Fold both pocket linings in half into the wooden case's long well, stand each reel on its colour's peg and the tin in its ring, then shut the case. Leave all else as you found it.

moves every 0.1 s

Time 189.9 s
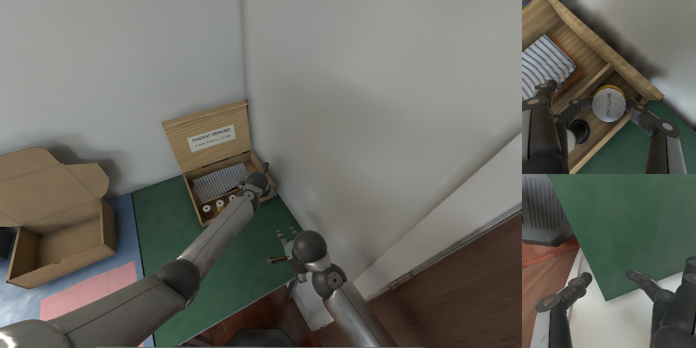C548 R530679314497598521476479595050t500465645i523603629m500533646r477602629e576636224 L504687391506585553592516464045t500532645i523420644m500470647r477409638e458624282 E500549

L499497498t500501500m500499500r500501501
L499492498t500501500
L499487498t500502500m500498500
L498479498501500500500i500497499r500499500
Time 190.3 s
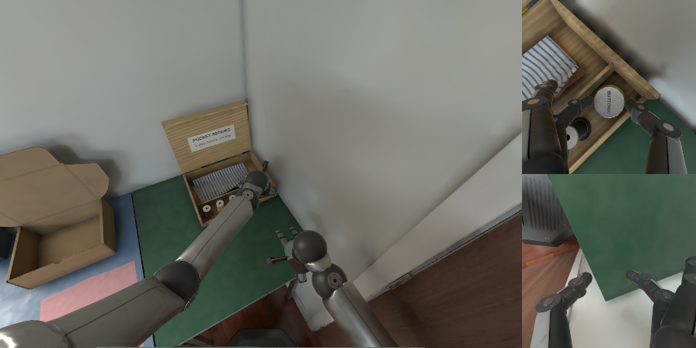C548 R530679314497598521476479595050t500465645i523603629m500533646r477602629e576636224 L504684391507585553592515464047t500533645i523420644m500469647r477410639e457625281 E500549

L495473498501501502500i500488493r500494496
L488471497503504505500i500484491r500491493
L481472494506506508500i500485490r500491493
L475473491508508511500i500488491r500493494
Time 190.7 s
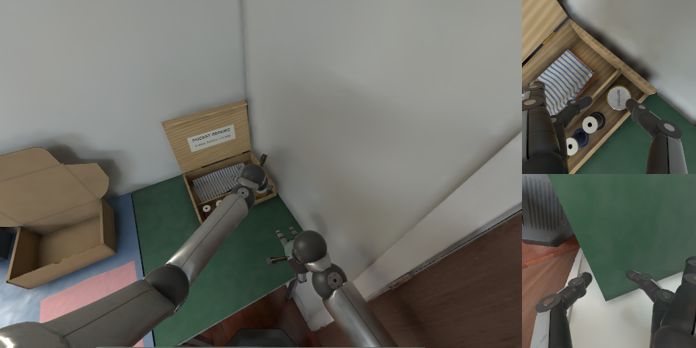C548 R530679314497598521476479595050t500465645i523603629m500533646r477602629e575636224 L499672390504582557589523460050t500534645i523404635m500467647r477402633e450627279 E500549

L472473490509509512500i500495496e456502497
L470473492509509512500i500494495r500498498
L470474494509509513500
L471473498510510513500i500497497
